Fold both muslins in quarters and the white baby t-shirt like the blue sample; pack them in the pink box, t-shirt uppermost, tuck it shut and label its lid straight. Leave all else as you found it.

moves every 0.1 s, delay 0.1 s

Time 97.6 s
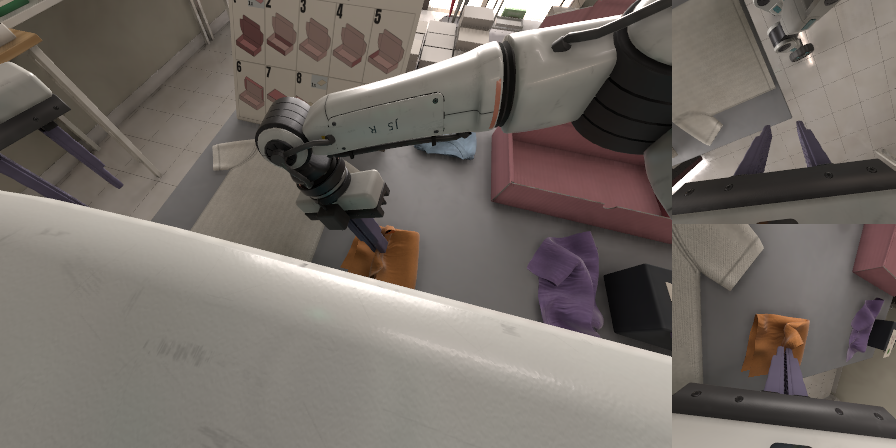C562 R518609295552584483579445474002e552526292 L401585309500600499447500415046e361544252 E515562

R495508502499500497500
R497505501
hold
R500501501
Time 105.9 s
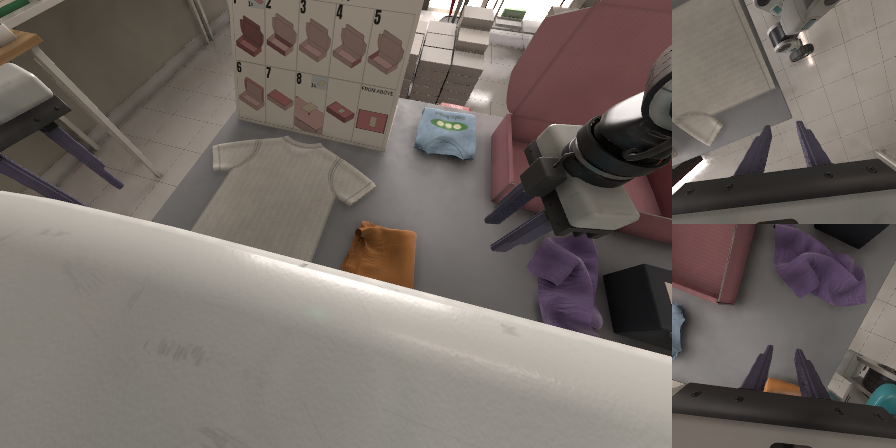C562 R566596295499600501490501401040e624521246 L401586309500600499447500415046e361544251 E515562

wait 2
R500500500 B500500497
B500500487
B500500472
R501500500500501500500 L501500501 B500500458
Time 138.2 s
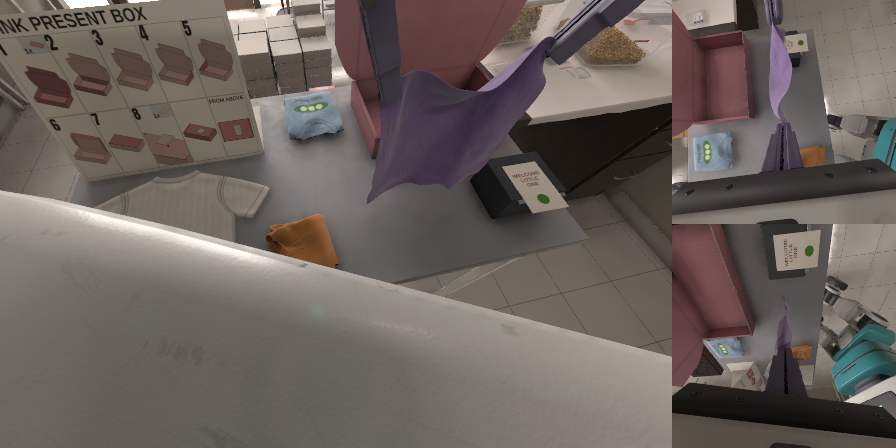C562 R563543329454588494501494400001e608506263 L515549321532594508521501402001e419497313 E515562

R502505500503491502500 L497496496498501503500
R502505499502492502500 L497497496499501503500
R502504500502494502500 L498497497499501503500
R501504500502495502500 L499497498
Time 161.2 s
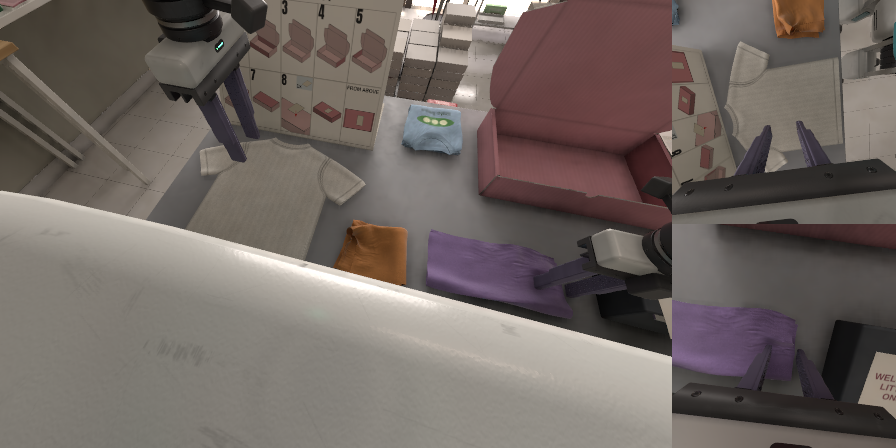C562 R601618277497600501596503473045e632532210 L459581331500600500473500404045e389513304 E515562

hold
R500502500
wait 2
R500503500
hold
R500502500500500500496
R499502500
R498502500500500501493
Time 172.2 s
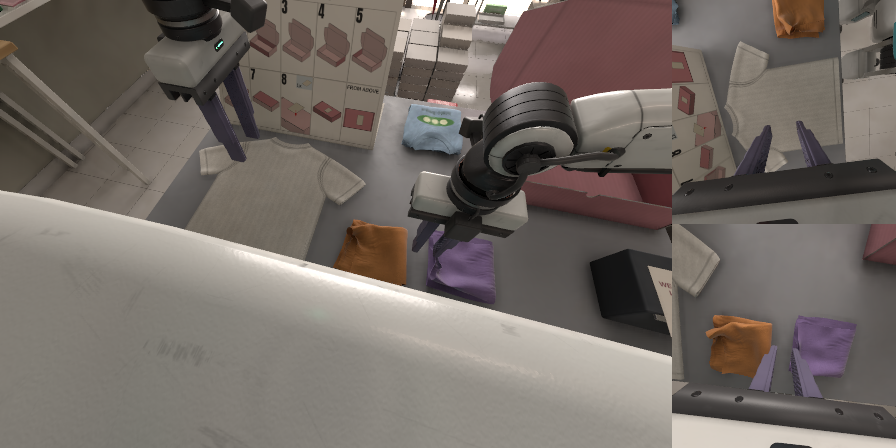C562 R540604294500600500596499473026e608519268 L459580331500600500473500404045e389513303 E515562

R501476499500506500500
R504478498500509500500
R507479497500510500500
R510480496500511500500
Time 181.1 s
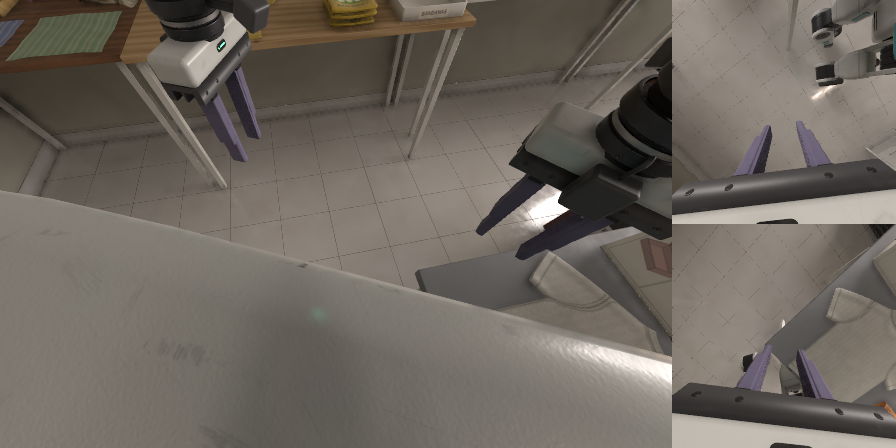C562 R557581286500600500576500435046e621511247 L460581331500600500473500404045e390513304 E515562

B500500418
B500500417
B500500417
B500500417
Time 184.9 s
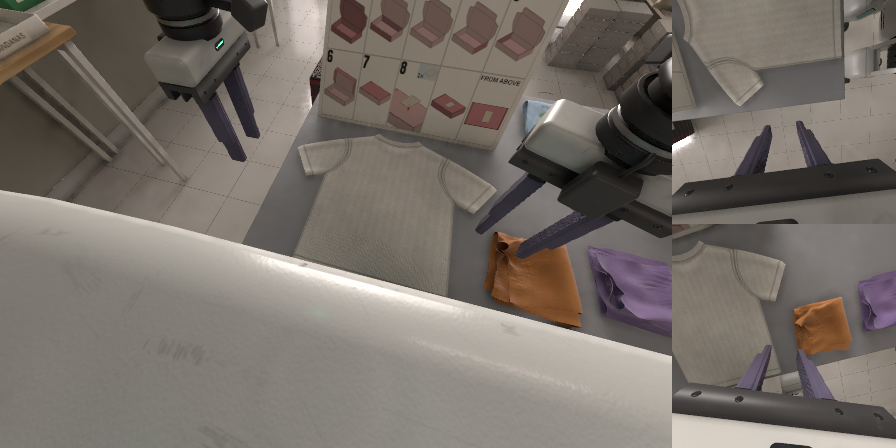C562 R556580286500600500576500435046e621511247 L459580331500600500473500404045e389513304 E515562

hold
hold
E490495
E469485
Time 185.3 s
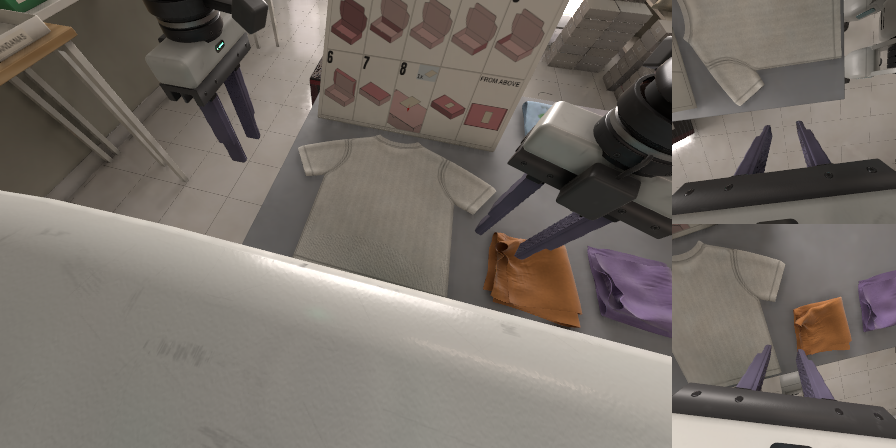C562 R556581286500600500577500436046e621511248 L458581331500600500473500404045e389513303 E515562

E447475
E440472
E455479
hold
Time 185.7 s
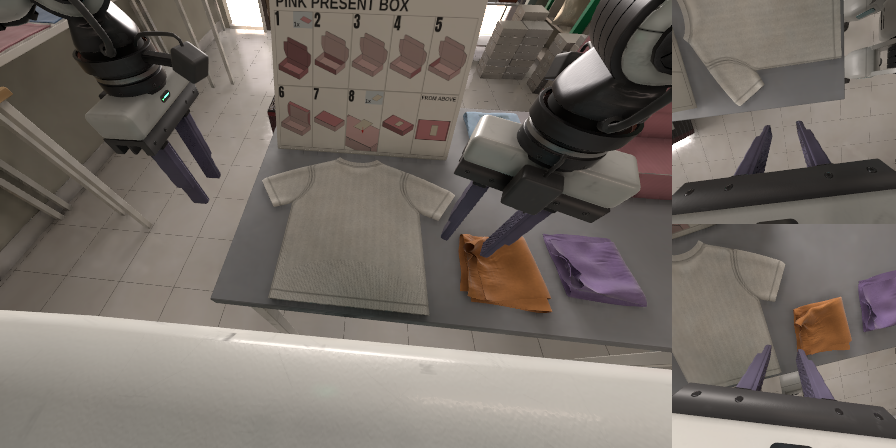C556 R543582297500600500589500454046e615513274 L438582318500600500495500400045e376515276 E502556

hold
hold
hold
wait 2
R500500501 L501500499500501500500
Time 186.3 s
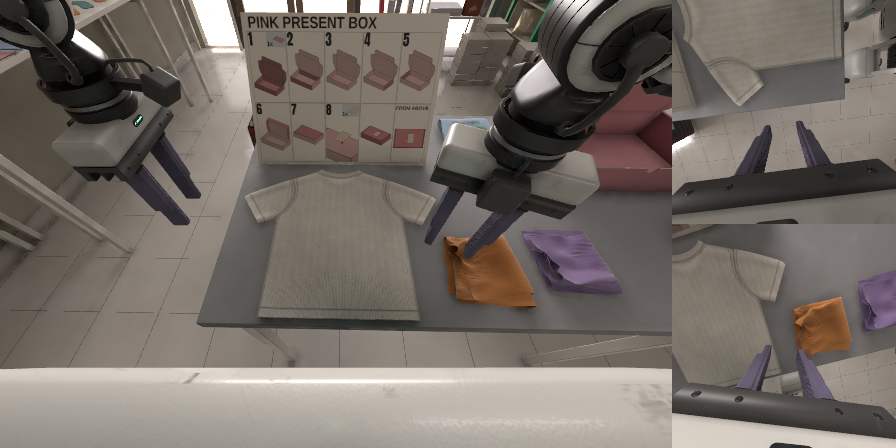C555 R541583298500600500590500457046e613513277 L436583316500600500498500400045e375515271 E500555

R500500502500499500500 L504500498500502500500
R501500504500498500500 L508500497500504500500
R502500506500498500500 L511500495500506500500
R503501508500497500500 L515501493500508500500
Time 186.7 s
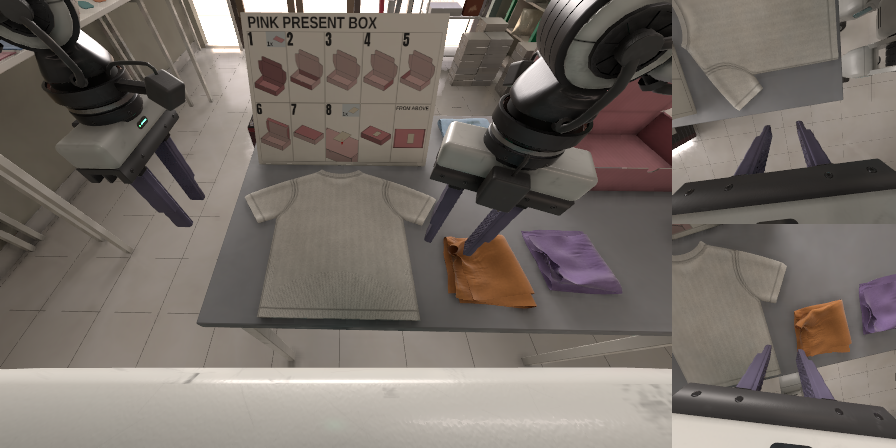C555 R542583300500600500591500459046e613513278 L439583315500600500492500400045e376515273 E500555

R503501510500496500500 L519501492500510500500
R504501512500495500500 L523501490500513500500
R504502513500494500500 L526502489500515500500
R504502515500494500500 L529502487500516500500
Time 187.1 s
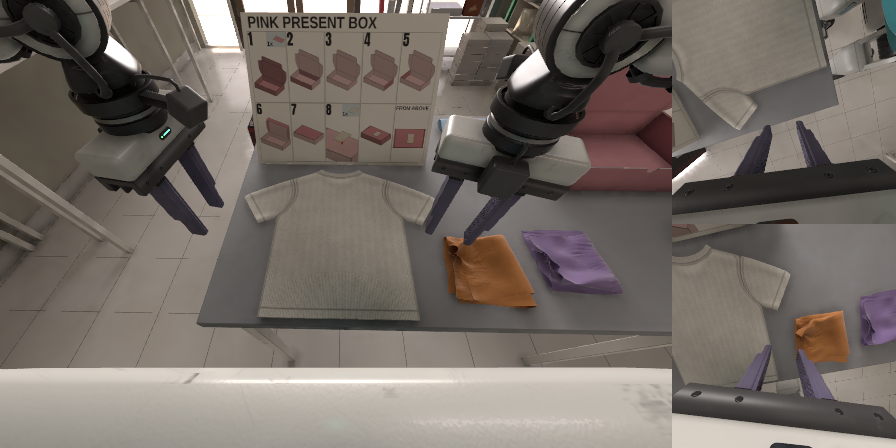C555 R543583305500600499594500466046e613515278 L448583310500600500474500404045e381513278 E500555

R504503516501494500500 L532502487500516500500e519492517
R504503516501493500500 L533503486500517500500e521491517
R504503516500493500500 L533504486499517499500e521494517
R503504516500494500500 L533504487499517499500
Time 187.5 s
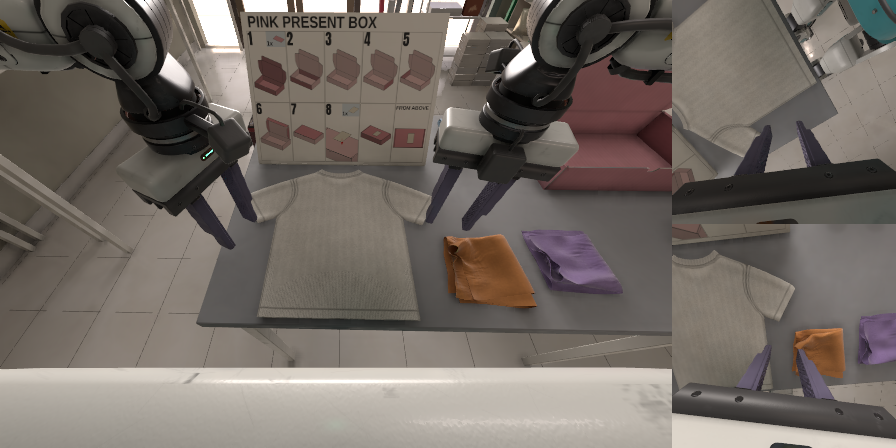C555 R545584312500600500597500476046e613516279 L463584304500600500450500414045e390510286 E500555

R503504516500494500500 L533504487500517500500
R504504516501493500500 L534504486500517500500
R503504515501493500500 L534504486500517499500
R502504515500494500500 L534505487500517499500
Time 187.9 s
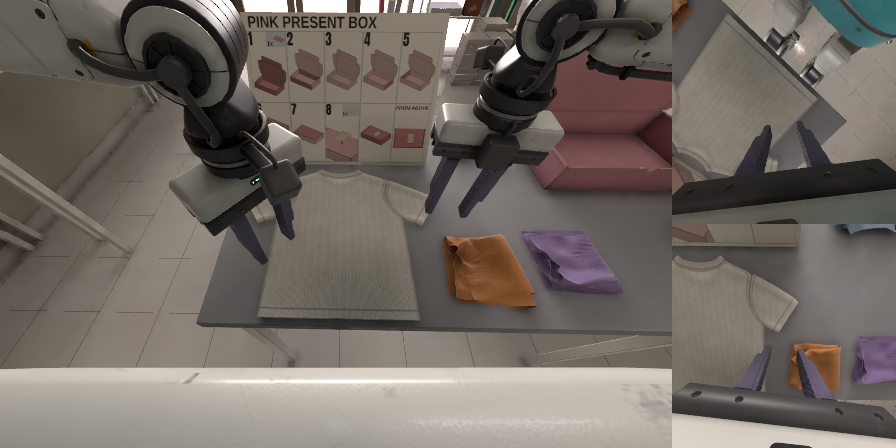C555 R546586319500600500599500486046e611518281 L477586298500600500429500430045e403509294 E500555

R502505516500495500500 L535505487500517499500
R503507515501495500500 L535506487500517500500e536500514
R503507515501495500500 L536507487500517500500e538499512
R503508515500495500500 L536508486500517499500e538502510
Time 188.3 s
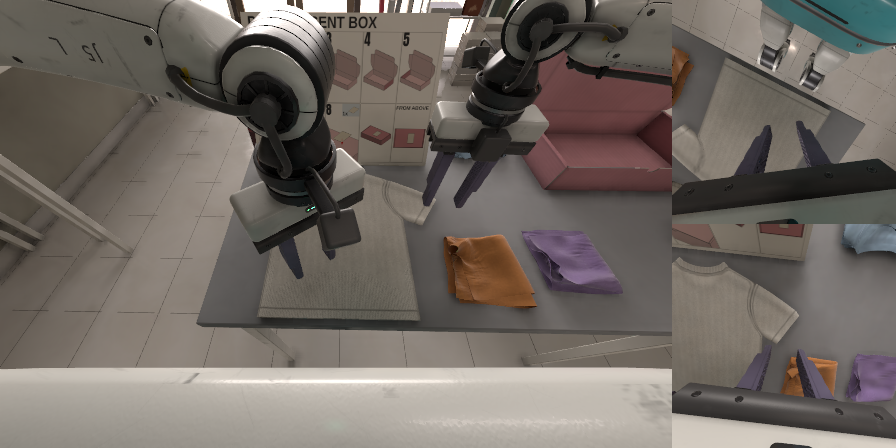C555 R548589326500600500600500494046e610520283 L493589292499600500413500451045e420509300 E500555

R503509515500495500500 L536509487500517499500e537506509
R502510515500495500500 L536510487500517500500e539507507
R502510515501496500500e495502505 L536510487500517500500e539507505
R502510514501496500500e496502504 L535510488500516499500e538507502
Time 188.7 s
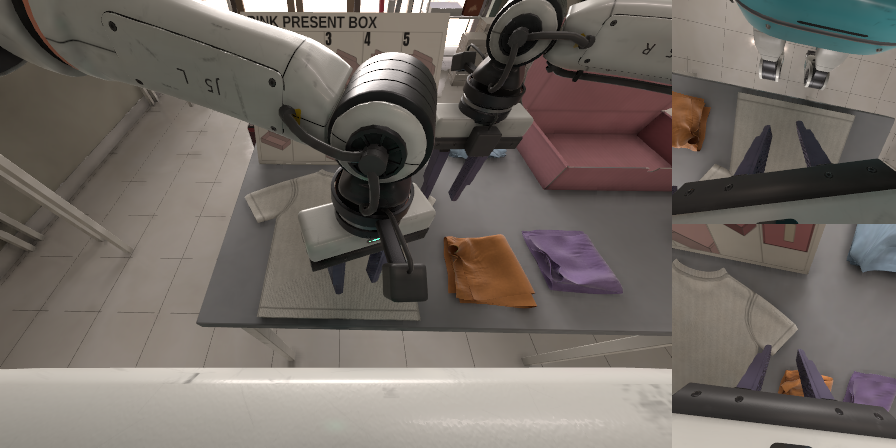C555 R549593332500600500600500501046e608522286 L509593286499600500403499476045e438511303 E500555

R501510512500495500500e496503504 L533510488500515499500
R501510511500496500500 L529509490500513499500
R501508510501497500500 L525507492500511499500
R501506507501498500500 L520506493500509499500
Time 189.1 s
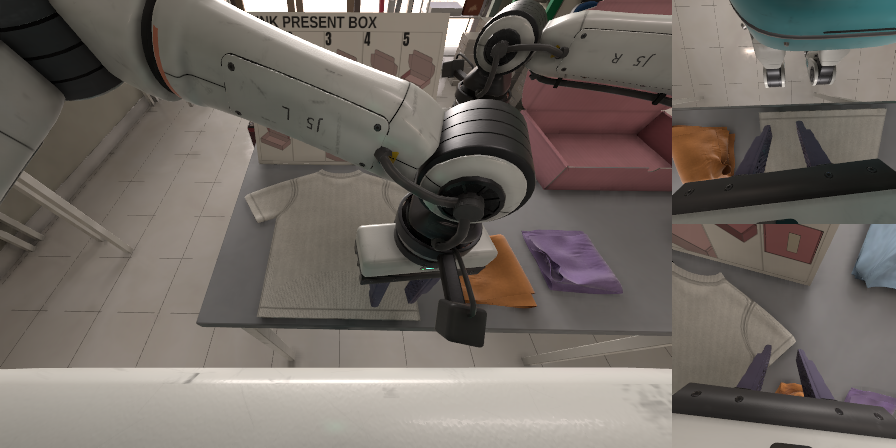C555 R549597337500600500600500508046e606523288 L522597281500600500400500496045e452515303 E500555

R501505505500498500500 L515505495500507500500
R500503504 L510504497500505500500
R500501503 L506502498
R500500501 L503501499500501499500
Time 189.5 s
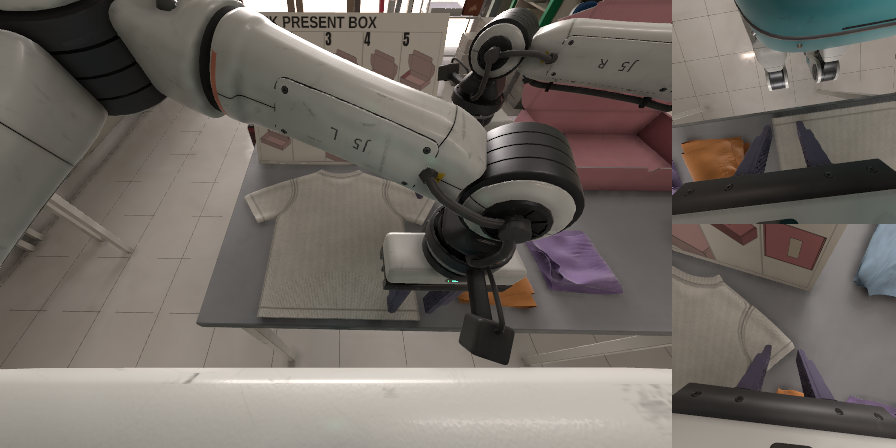C555 R550599339500600500600500510046e605524289 L527599279500600500400500504045e457516302 E500555

hold
hold
hold
R500503500500499501500 L500503500500500501500
R500507500500499502500 L500507500500500502500
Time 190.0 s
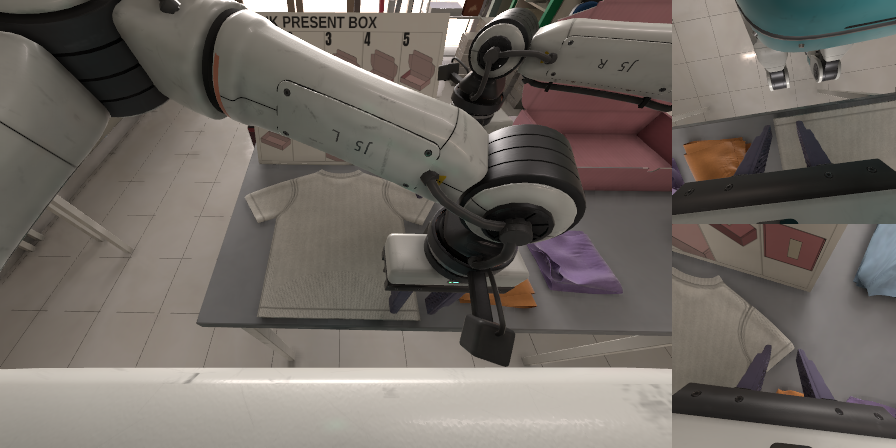C555 R550599339500600500600500510046e605524288 L527599279500600500400500504045e457517302 E500555

R501510501500500502500 L501509500500500502500
R501511501500500502500 L501510500500500502500
R500510500500500502500 L501510500500500502500
R500508500500500502500 L501508500500500502500
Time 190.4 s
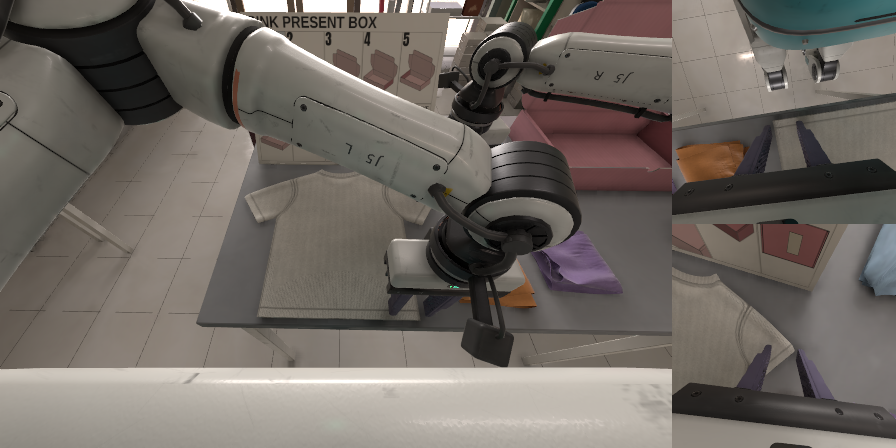C555 R550603339497600500599503510046e606527288 L528603279497600500400497504045e460519301 E500555

R500505500
L500501500
hold
hold
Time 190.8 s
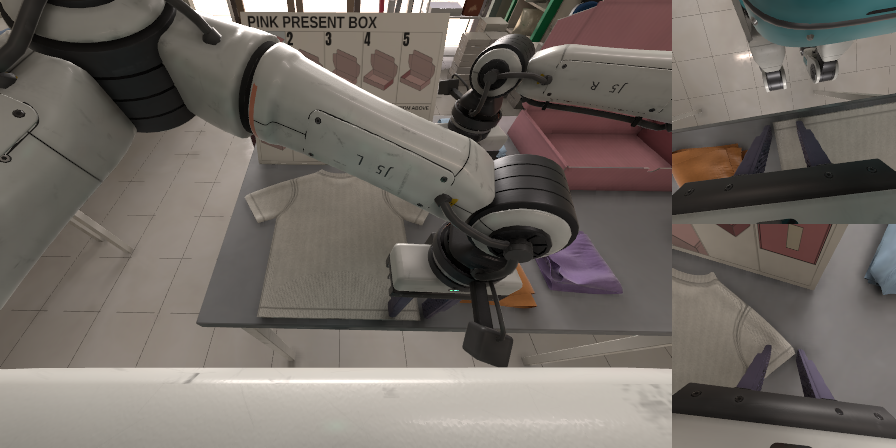C555 R550605339495600500599505510046e607528288 L528605279495600500400495504045e461519301 E500555

hold
R500500500 L500501500
R500502500 L500503500
R500503500 L500503500
R500504500 L500503500
R500504500 L500503500
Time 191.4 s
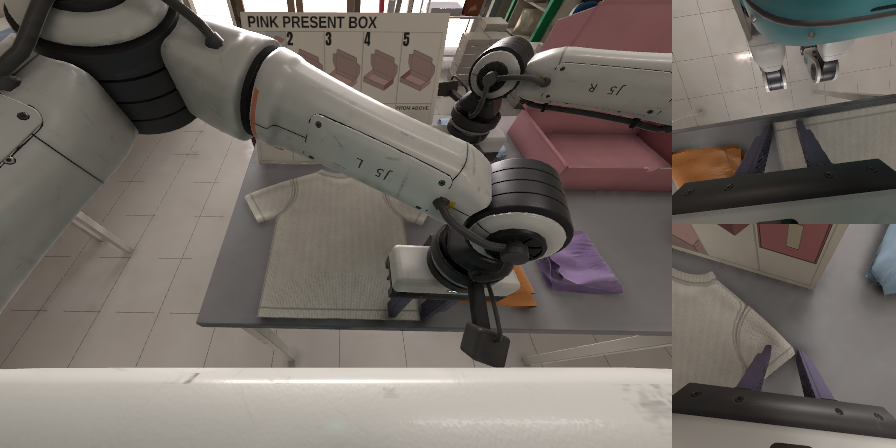C555 R550606339495600500599505510046e607528288 L528606279495600500400495504045e461520301 E500555

R500504500 L500504500
L500504500
hold
hold
hold
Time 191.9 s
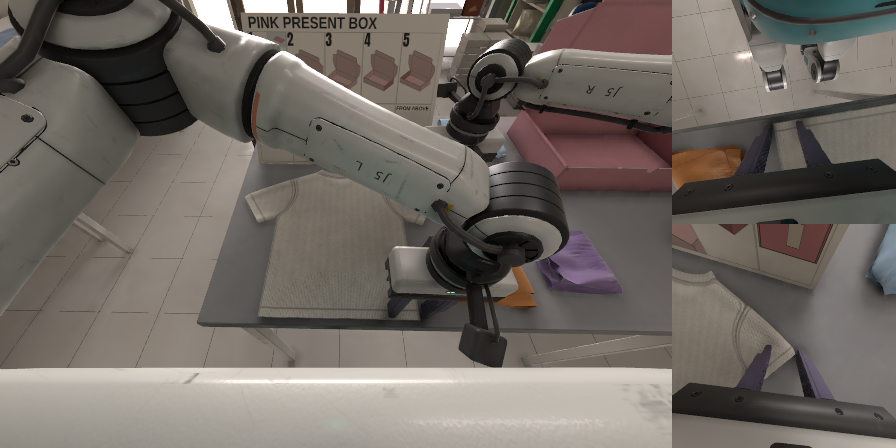C555 R550606339496600500599504510046e607528288 L528606279496600500400496504045e462520302 E500555

L500503500
hold
hold
R500503500
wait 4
R499504500499500501496 L499503500500500501496
hold
R498504500500500501493 L498503500500500501493
R496503499 L497503500
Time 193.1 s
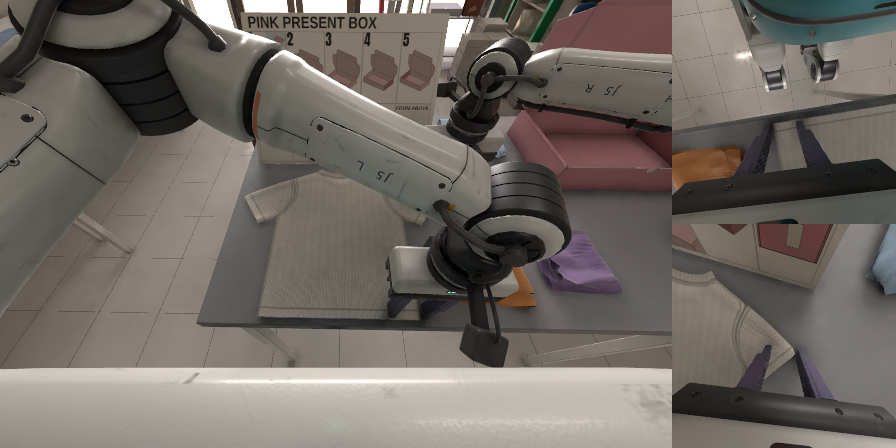C555 R550606340496600500599504510040e606528288 L528606279495600500400495504044e462520302 E500555

R495503499500500501494 L496503500500500501495
R495504499 L495503500
R497504499499500502497 L496503500500500501497
R496504499 L496503500
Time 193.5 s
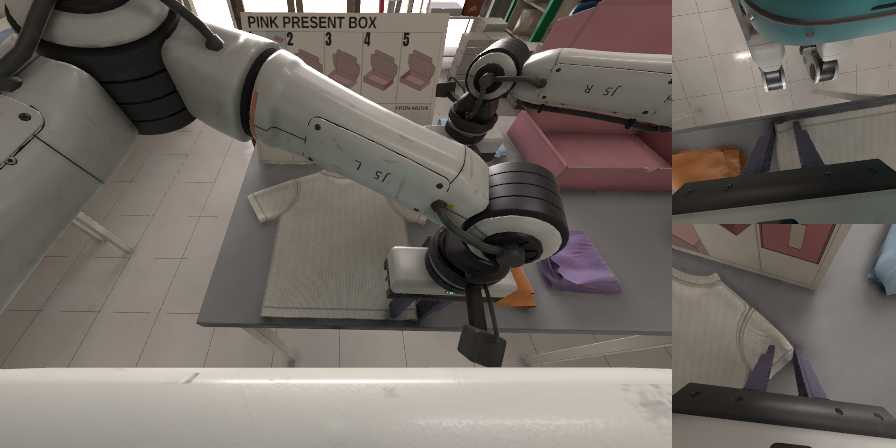C555 R549606340495600500599505510032e606528288 L527606279495600501400495504031e461520302 E500555

R496504499500500501496 L496503500499500502496
R495504499500500501500
R496503499499500502495 L496503501500500501496
R495503499
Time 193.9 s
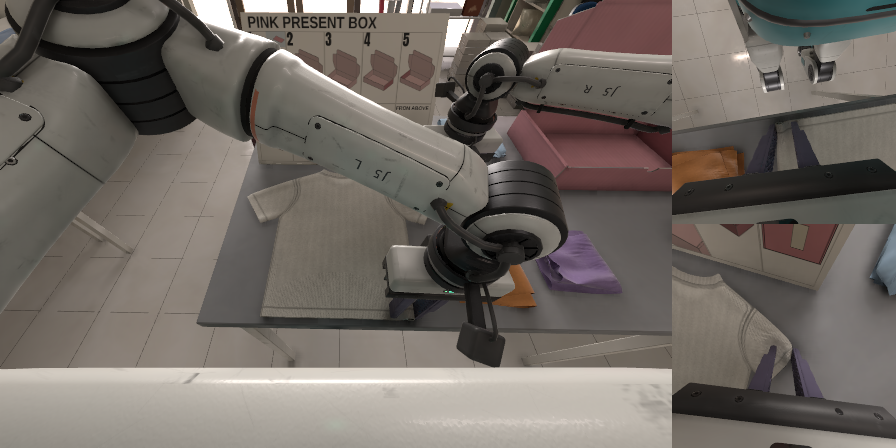C555 R548606339494600500599506510023e606529289 L526606279494600500400494504023e461520302 E500555

R496504499500500502497 L496503501500500502496
R496504499 L495504500
R497503499499500502495 L496503500500500502497
R496504499 L495503500
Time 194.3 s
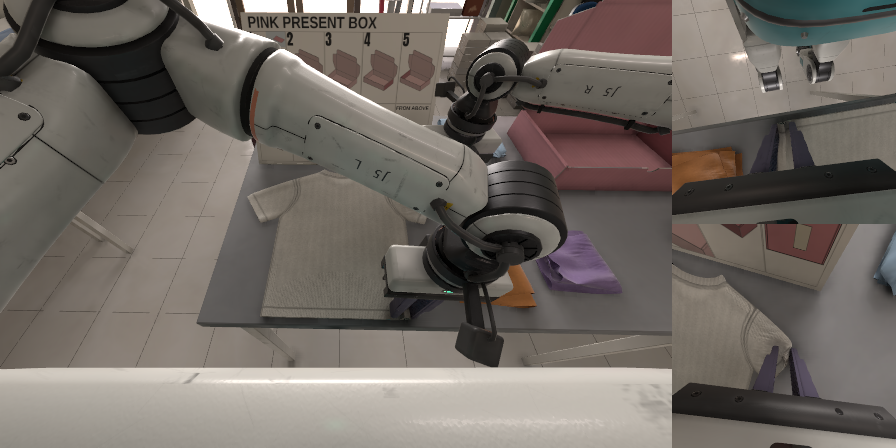C555 R547606339492600500599508510016e606529288 L525606280492600500400492504017e461520302 E500555

R496504499500500501496 L496504500500500502496
R496503499 L495503500
R497503499
L497504501
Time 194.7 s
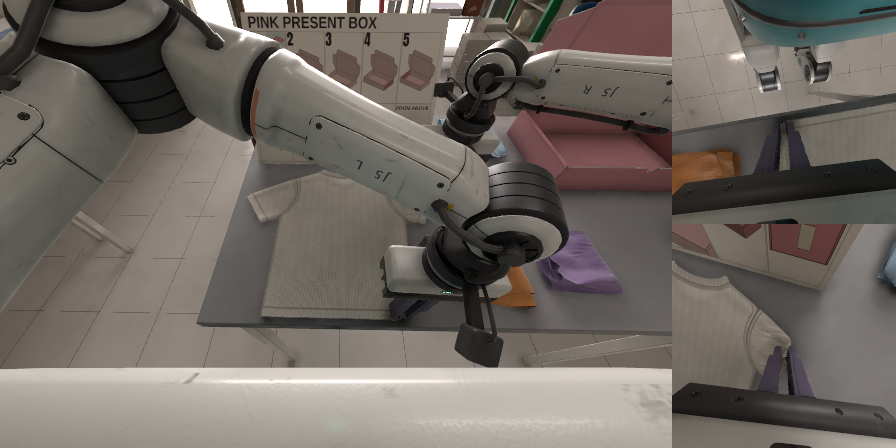C555 R546606339491600500599509510012e606529288 L524606279491600500401491504012e461520301 E500555

R498504499499500501494 L497504501500500500494
R499504499499500501494 L497503501500500500494
hold
hold
